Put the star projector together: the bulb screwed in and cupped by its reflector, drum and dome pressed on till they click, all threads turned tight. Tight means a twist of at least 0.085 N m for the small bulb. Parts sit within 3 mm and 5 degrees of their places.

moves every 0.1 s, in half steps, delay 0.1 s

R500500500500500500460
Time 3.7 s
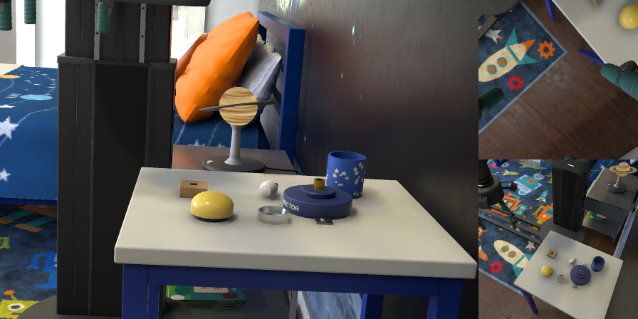C514 R436523481500600500600500505128e438414529

R513504501500500500460
R533508499500500500460
R559518498500502500460
R584532496500508500460
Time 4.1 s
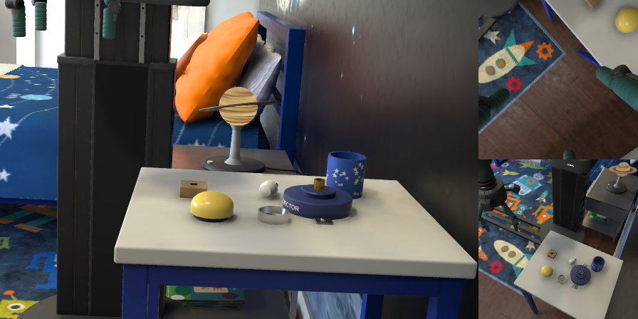C514 R441524481500600500600500505113e440414529

R600542497500510500460
R604546497500512500462
R604548497500514500500
R602548498498514499500
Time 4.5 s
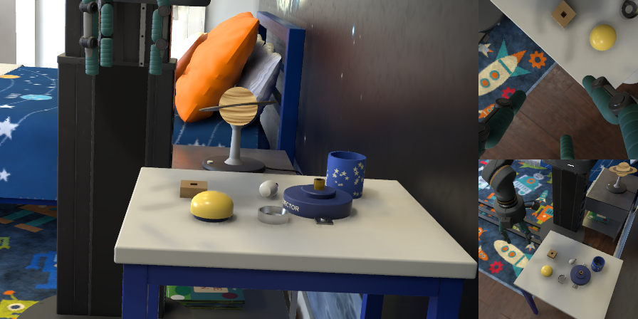C514 R462533481500600501600500497077e453420525

R602550498498514499500
R600552497498514499500
R597556497498514499500
R597558497498514499500
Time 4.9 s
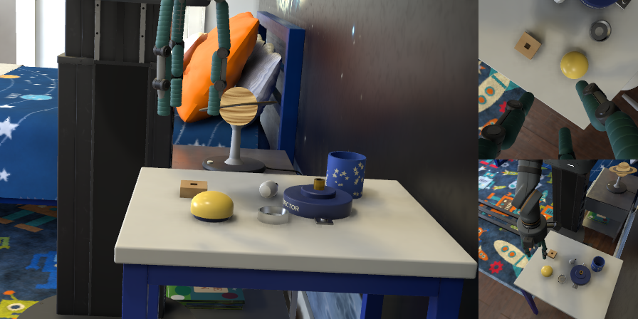C514 R484545480499600501599501486062e469430521

R595560496498514499500
R593562497498514499500
R584564496498514499500
R570564495497512498500
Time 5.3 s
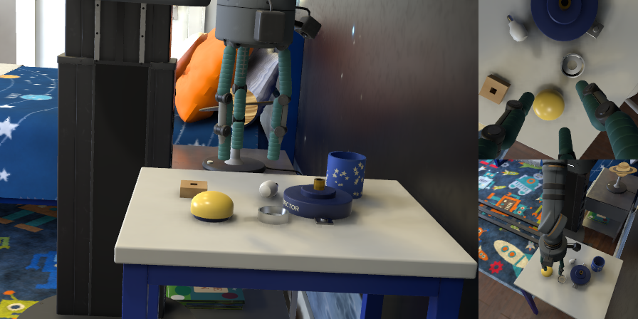C514 R505558479499600501597501475062e483445520

R547556495497510498500
R525542497499506497500
R508524498
R501510498
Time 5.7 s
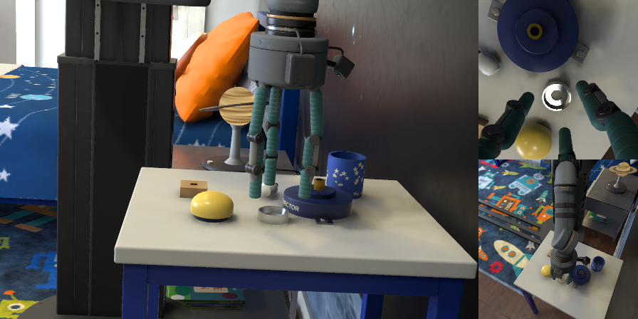C514 R514569479499600501595501468062e491459520

R499500497498500499500
hold
hold
hold
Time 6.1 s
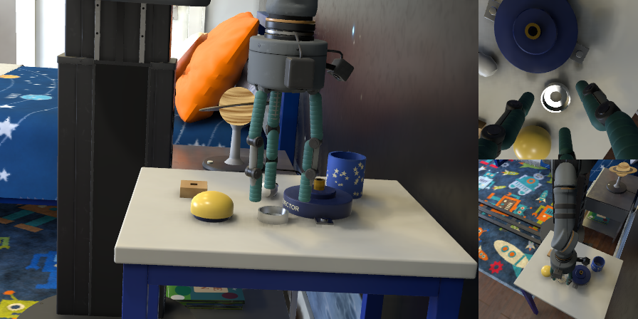C514 R514570479500600500595500468062e491460519

R498518503500500500492
R497534505
R498536503
R499526502
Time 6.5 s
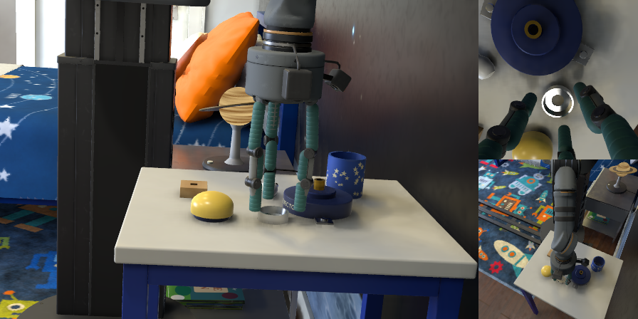C514 R513574480500600500595500468054e491462519

R500512500
hold
R500500500
R500500500500500500483
R500500500
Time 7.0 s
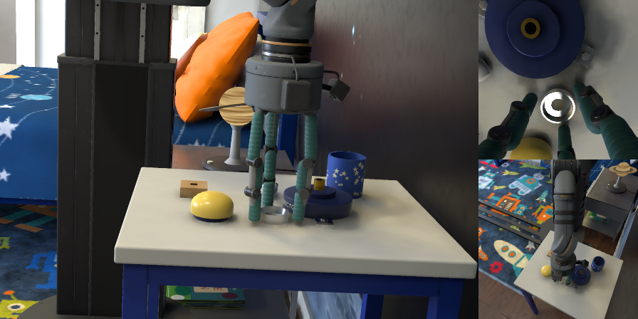C514 R513577480500600500595500468054e491465519

hold
hold
hold
hold
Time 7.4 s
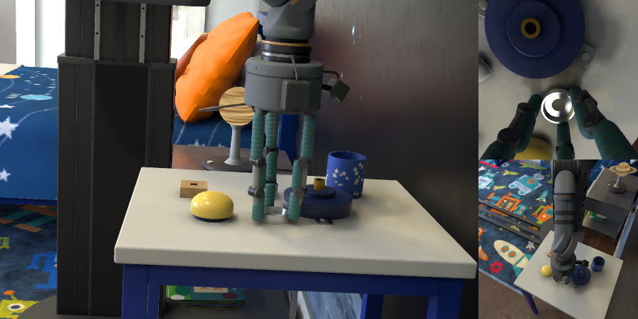C514 R513577480500600500595500468041e491465519

R500500500500500500494
hold
hold
hold
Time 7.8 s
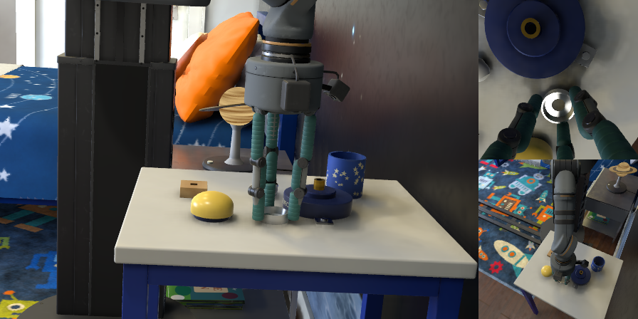C514 R513577480500600500595500468040e491465519

hold
R508486510500504500500
R521470520500510500500
R537456536500526500500
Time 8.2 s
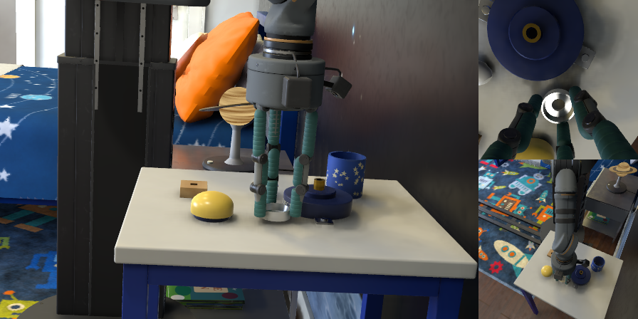C514 R515575481500600500594500466040e492464519

R548452548500544500500
R553454552502554501500
R551462551502552501500
R538478537502538501500
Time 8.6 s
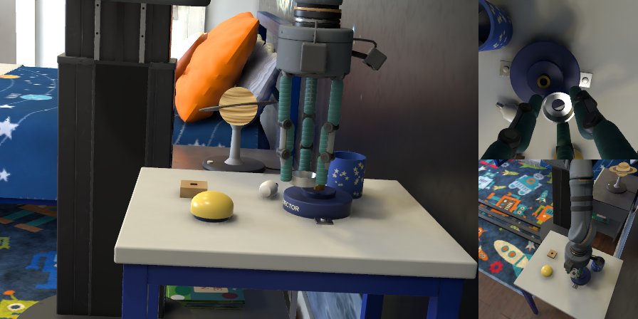C514 R525565491501600500578499437040e499453526

R525494524502526501500
R512502512500514500500
hold
hold
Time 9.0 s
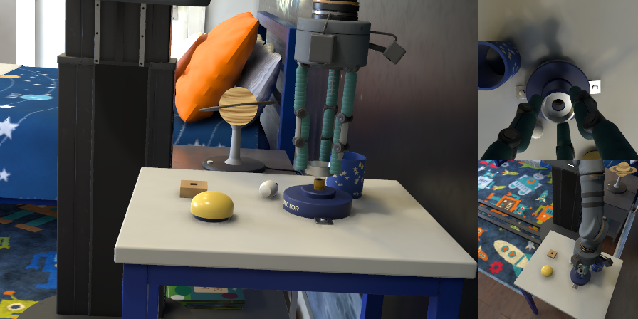C514 R530563495500600500566500425040e503450531

hold
hold
R500504500
R502508501
R502508501
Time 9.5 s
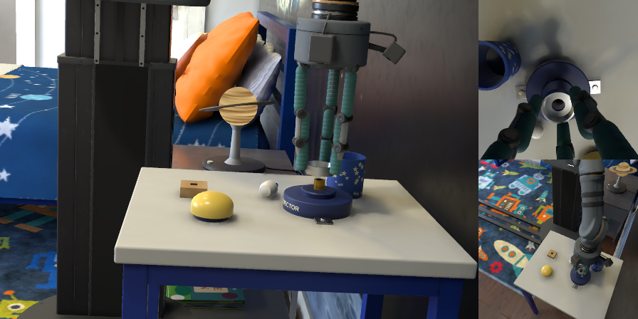C514 R530564495500600500566500425040e503450531

R501508498
R500508500
R500510500
R500510500
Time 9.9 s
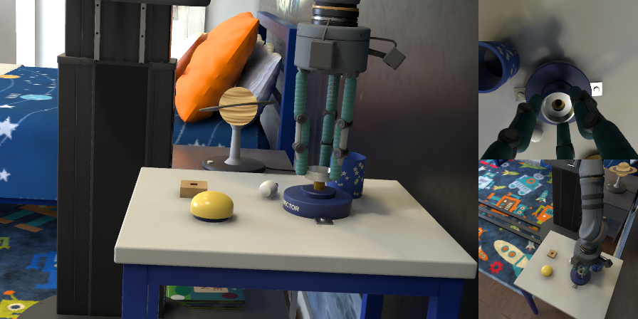C514 R530565495500600500567500425040e504452531

R501510498
R501508498
R500508500
R499510502
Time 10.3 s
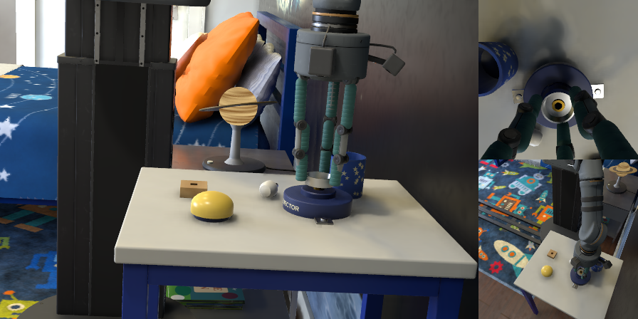C514 R530568495500600500567500425040e504454530

R500510500
R500510500
hold
R500500500
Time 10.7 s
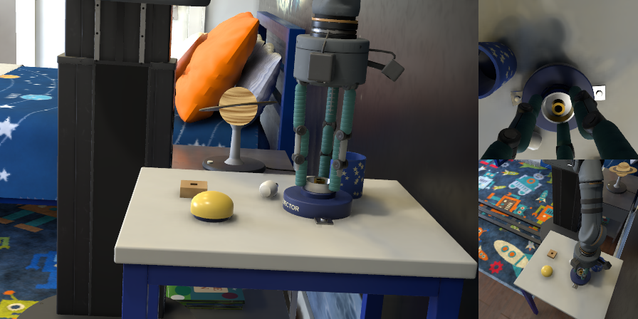C514 R530569495500600500567500425040e504455530

hold
hold
hold
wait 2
R500500500500500500514
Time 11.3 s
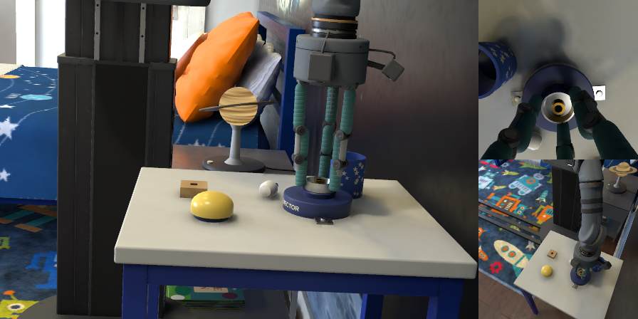C514 R530569495500600500567500425040e504455530

hold
hold
hold
hold
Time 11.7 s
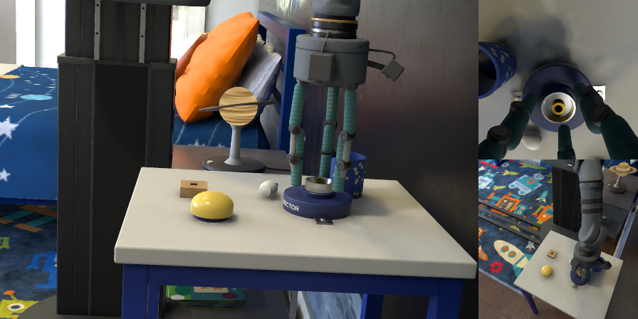C514 R530569495500600500567500425054e504455530

hold
R492488502503504499500
R484478504504510498500
R474478508508528498500
R468486511514550497493
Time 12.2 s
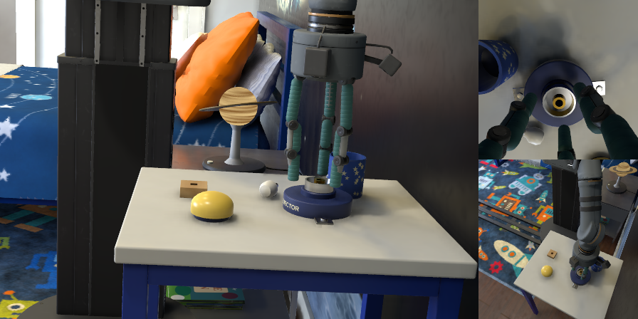C514 R529567496501600501564500423054e503452530

R460492513521568496500
R457498514524576498500
R455500513528578500500
R457502514528578503500
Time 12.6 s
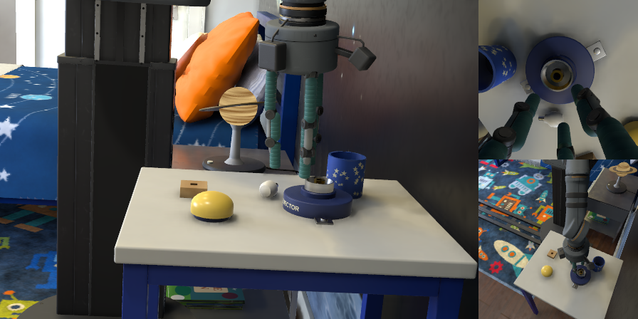C514 R521565499506599513523511403047e495450525

R462504512526570506500
R468506511524560507500
R477504507519544507500
R484502507514528504500
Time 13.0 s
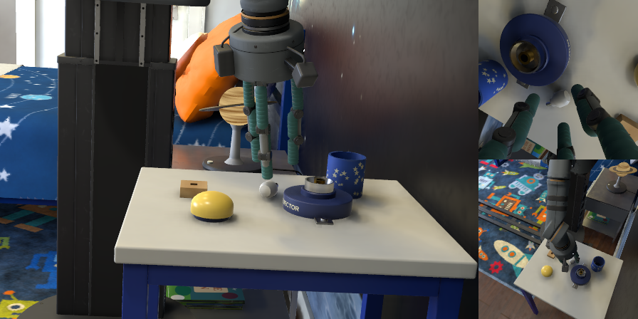C514 R512565501514595527470530409047e486452519

R492502502506514501500
R497500501
hold
hold
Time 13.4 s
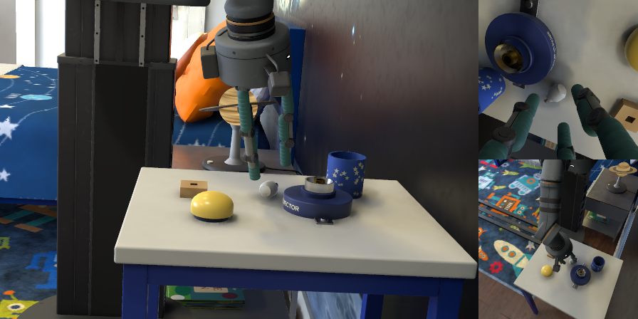C514 R510566502516594531457535417047e484454518

R503518507500496500492
R507534511500494500500
R507536511499494502500
R507530509
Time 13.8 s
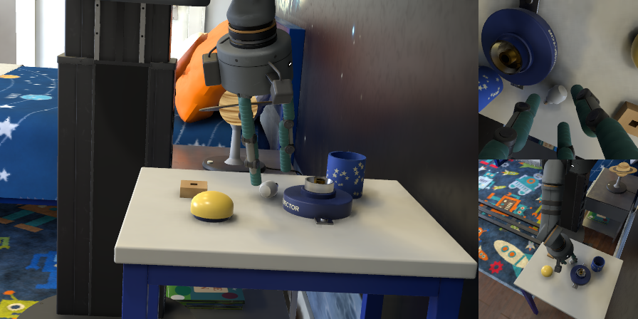C514 R511569504515594531459535416043e485457518

R504524509
R503520507500500500482
R503512502
R503506499
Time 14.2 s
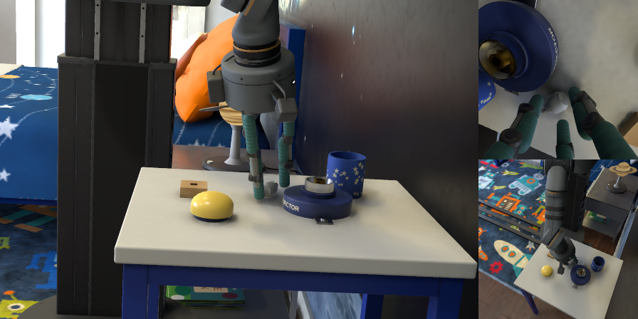C514 R512575505514594531460534415036e487461518

R501502498
hold
hold
R507484497499498497500
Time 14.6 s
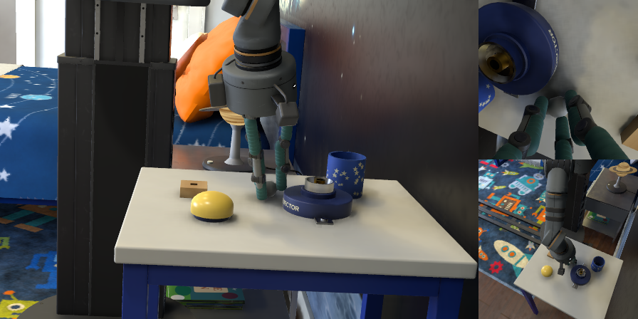C514 R512576505514594531460534415026e487462518

R511470493499494495493
R514470492498482485504
R512478491494466471500
R512480488489450456500
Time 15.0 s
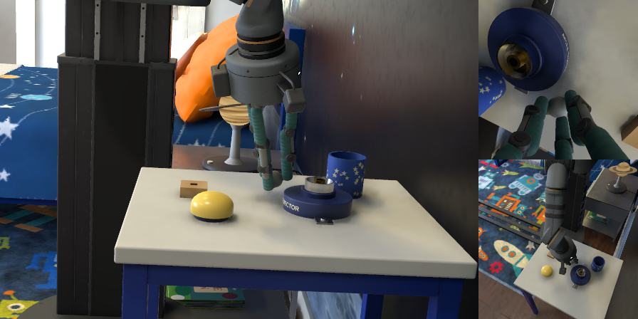C514 R514571504517594531468535412026e486458518

R514480488483442446500
R513482489479438441500
R514484488473438440500
R516486489467442438500
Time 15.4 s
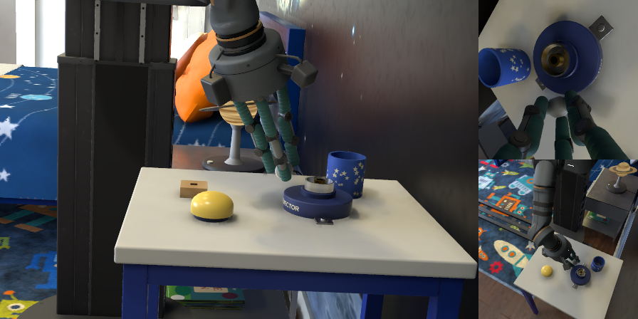C514 R517567502538587532519526405026e478457514

R516486489461444440500
R516486489459446440500
R514488488454450440500
R516488489449454441500
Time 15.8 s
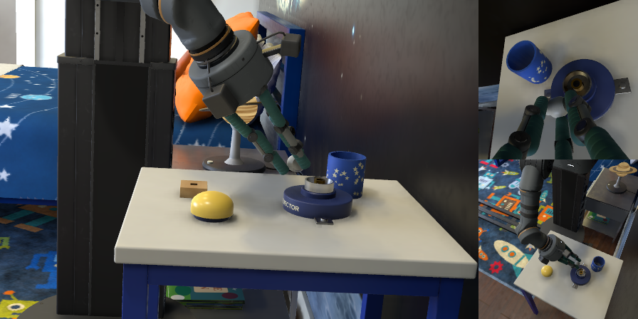C514 R521564499560573531560484422026e469461510

R515488490445458444500
R516488489442462445500
R516490489440466445500
R516490489440470448500
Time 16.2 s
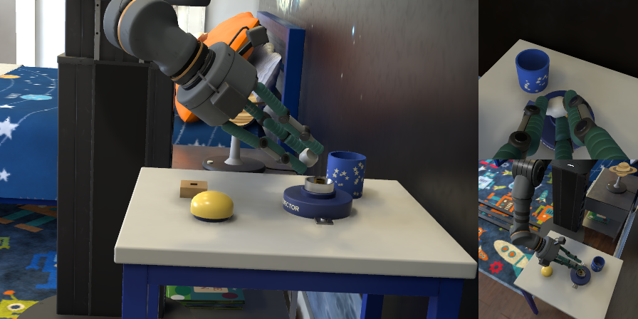C514 R524561497579555528561432460026e462470508

R514492492445476456500
R510494494457486467500
R507496497471492478500
R504498498486496489500
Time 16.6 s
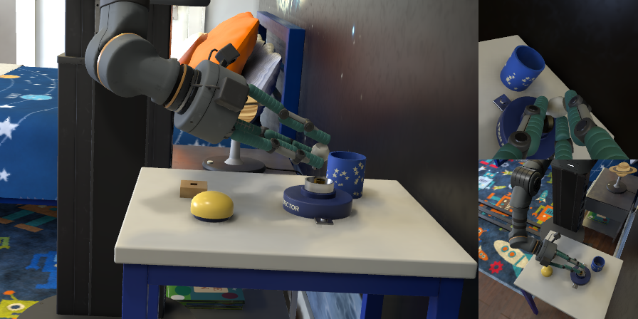C514 R527559495590537524538408502026e458481508

hold
hold
R500500500500500500500
R499500502498500499500
R500504504487500499500
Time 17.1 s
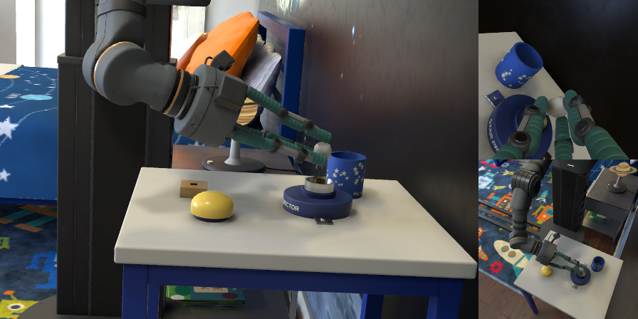C514 R528559495591534523533406508026e458483508

R499506506475500499500
R499508506478500501500
R500508504
R500510500
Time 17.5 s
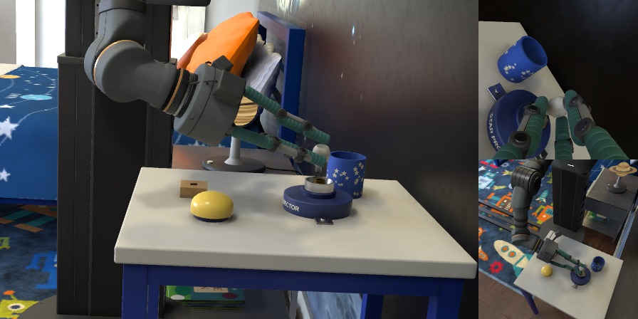C514 R528560496591537518533408521026e458480508

R499510497
R500508500
R500508500
R500510500
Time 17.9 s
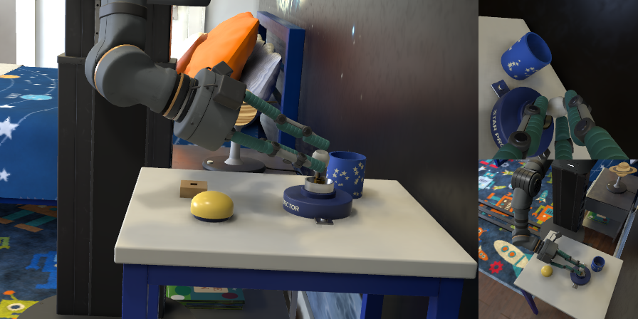C514 R527562496591537518533408521026e458482508

R500512500
R500500500
hold
hold
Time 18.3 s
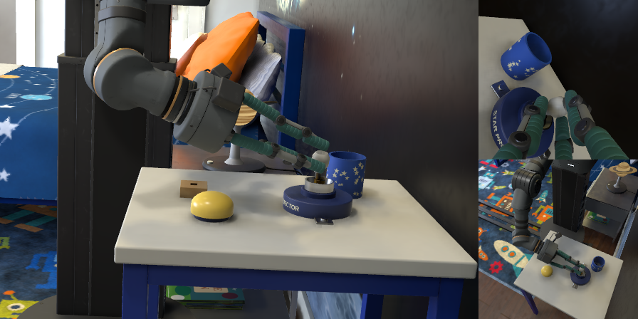C514 R527562496591536518532408521026e458483508

hold
hold
hold
R501504498
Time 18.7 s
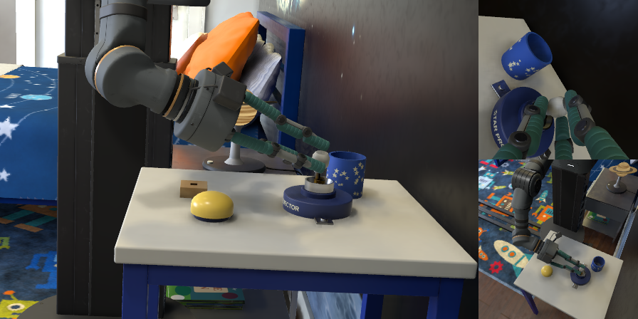C514 R528562496591537518533408521026e458482508

R501506498
hold
R502506501
R502506504
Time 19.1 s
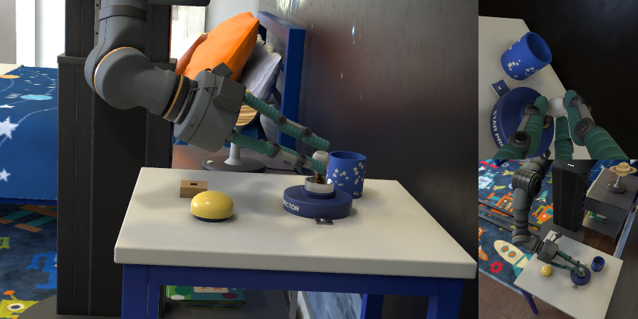C514 R528562496591536518532408521026e458483508

R501506505
R500506504
R498506503
R496506502
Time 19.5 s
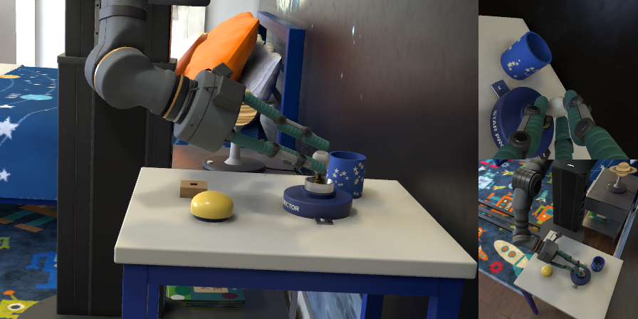C514 R528562496592536518532408521026e458483508

R496506500
R498506499
R501506498
R500508500
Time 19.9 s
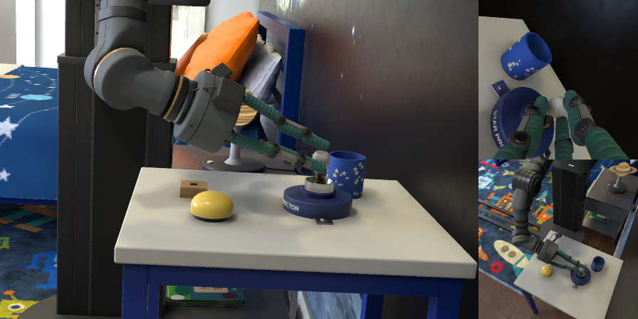C514 R528562496591536518532408521026e458483508

R499512502
hold
hold
hold
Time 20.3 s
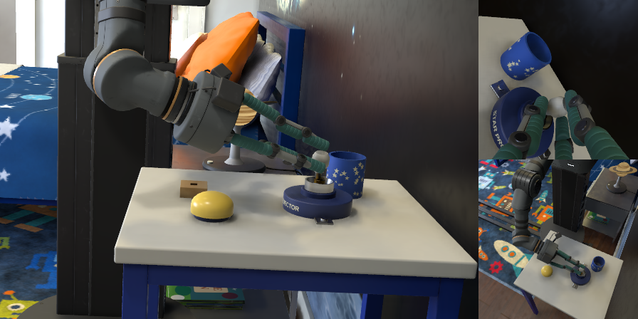C514 R528562496592535518532407521026e458484508

R499510502
R499508502
hold
R498506503
R500506504
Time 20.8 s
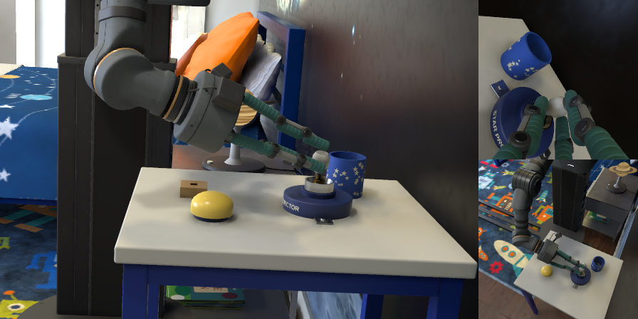C514 R528562496592536518532408521026e458483508

R501504503
R500504500
hold
hold
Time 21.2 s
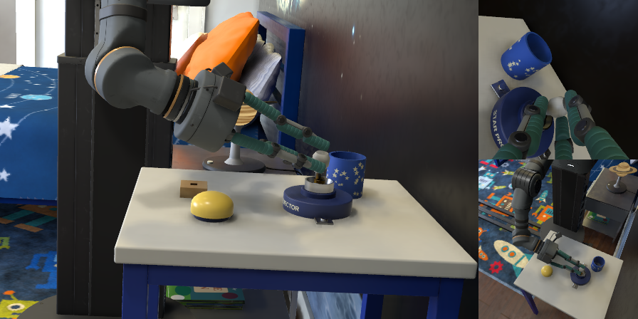C514 R528562496591536518533408521026e458483508

R498506499
R497504498
hold
R496504500
R493504500
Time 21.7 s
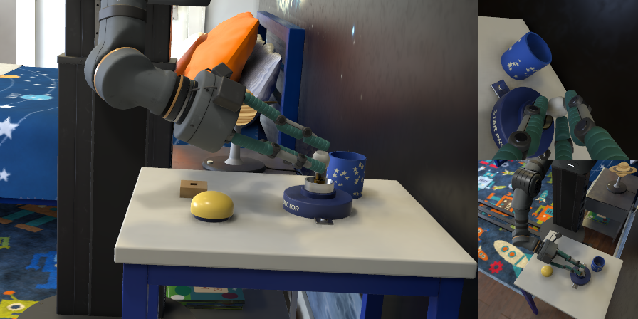C514 R528562496591536518532408521026e458483508

R495504501
R496506502
R500506504
R501504505
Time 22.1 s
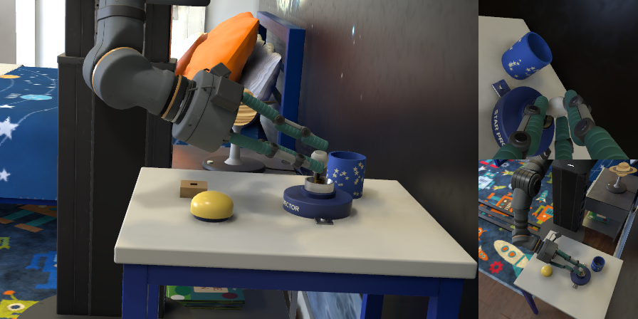C514 R527562496592536518532408521026e458483508

R504504505
R506504506
R507506504
R508504502
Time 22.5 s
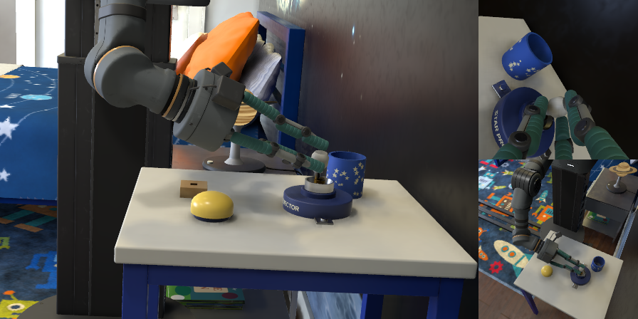C514 R527562496591537518533408521026e458482508

R508504502
R507504500
R507504497
R505504496
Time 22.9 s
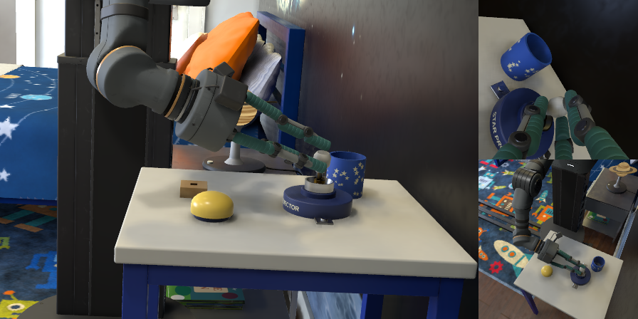C514 R528562496591537518533408521026e459482508

R500504496
R498504496
R494504494
R492504493
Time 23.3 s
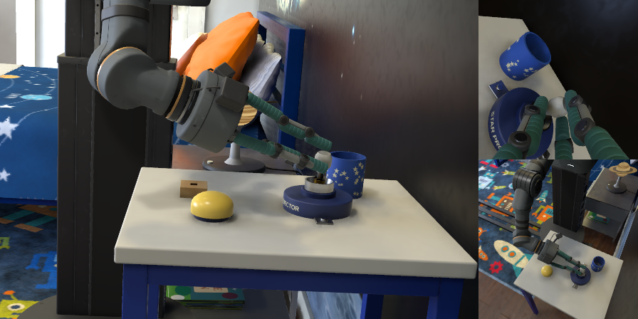C514 R528562495591536519532408521026e459483508

R493504496
R499504502
hold
R499506502
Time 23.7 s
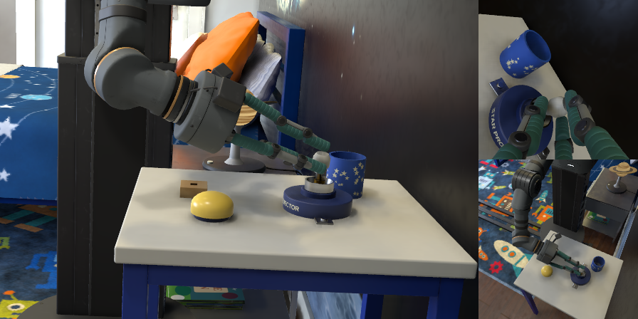C514 R528562495591536518533408521026e458483508

R499506502
hold
R498504503
R495504504
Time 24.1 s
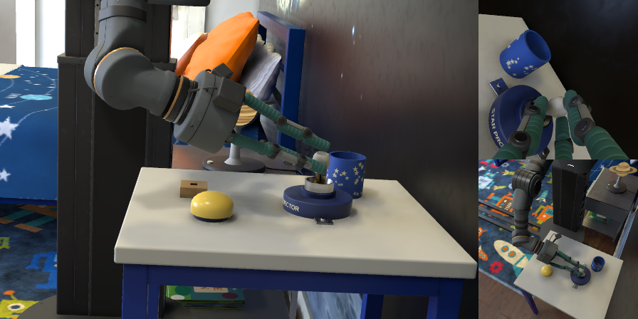C514 R528562495591536518532408521026e458483508

R492506505
R492506505
R493504508
R494506506
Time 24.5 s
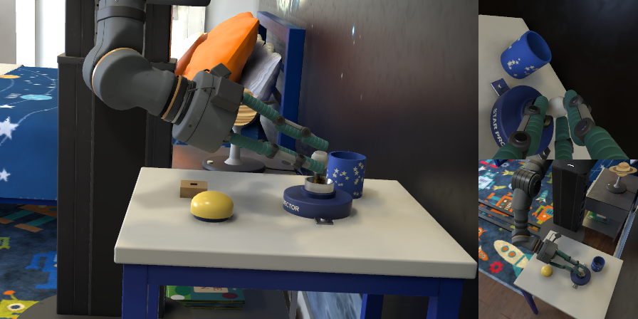C514 R527562495592536518532408521026e458483508

R495506504
R499504506
hold
R503506507
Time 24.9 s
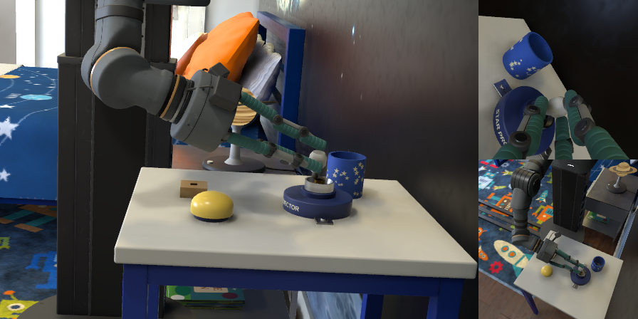C514 R526562496592536518532408521026e457482508

hold
R506504506
R509504508
R509504508
R508504507
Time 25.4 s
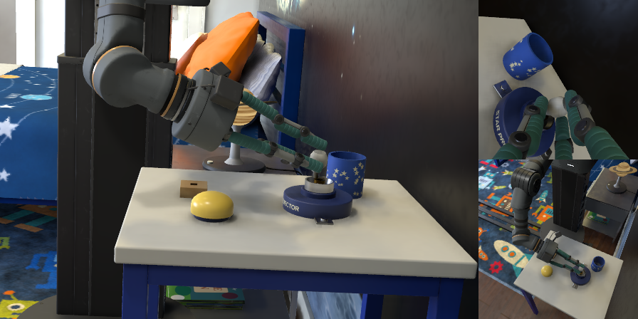C514 R527562496591537518533408521026e458482508

R507504504
R506504501
R505504499
hold
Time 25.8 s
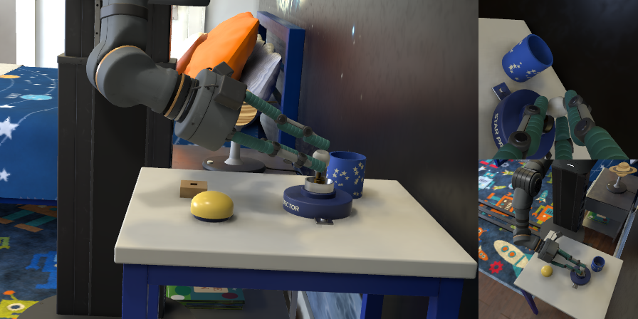C514 R528562497591537518533408521026e459482508

R507504497
R505504496
R503504495
R504504493
